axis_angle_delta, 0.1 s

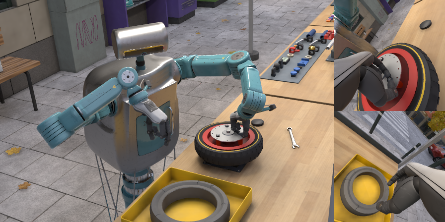R 447 -259 272, 0 0 -100, 100 -1 0, 32, tips 16 15 124, 15 79 126, 6 44 74. L 486 133 115, 0 0 -100, 95 -30 0, 3, tips 18 -34 106, 18 -58 108, 7 -44 63. Base. Camera 1420 -1164 1020, -64 63 -44, 72 69 -8

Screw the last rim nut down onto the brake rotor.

right position: 0.0 0.0 0.0; gripper: 3.1; thumb: 0.0 0.0 0.0; middle: 0.0 0.0 -0.1
left position: 0.2 0.0 0.0; rotation: 0.00 0.00 1.00 24.0; gripper: 0.5; thumb: 0.0 0.2 0.0; index: 0.0 -0.2 0.0; middle: 0.0 0.0 0.0
